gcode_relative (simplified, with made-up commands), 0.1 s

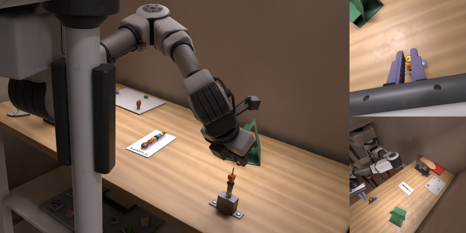R 413 -389 146, 55 -33 -77, -51 -86 0, 12. Base. Camera -351 -400 572, 89 20 -41, 26 -96 9

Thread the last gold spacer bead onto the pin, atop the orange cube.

G91 G1 X-1.8 Y2.5 Z-0.6 A0.0 B0.0 C0.0 S0.0
